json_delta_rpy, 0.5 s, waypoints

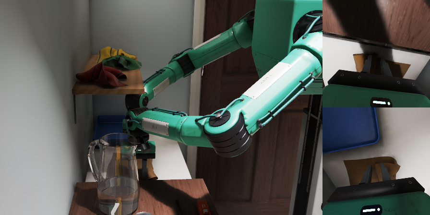R 592 -156 29, 0 0 -100, -100 0 0, 26. L 594 71 28, 1 0 -100, 100 1 1, 26. Base. Camera 639 1175 618, -10 -95 -30, -99 10 2

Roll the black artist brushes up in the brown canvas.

{"right": {"position": {"x": 0.0, "y": -0.4, "z": -10.3}}, "left": {"position": {"x": 0.0, "y": 0.2, "z": -9.9}}, "base": {"forward": 0.0, "left": -0.1, "turn_left": 0.0}}
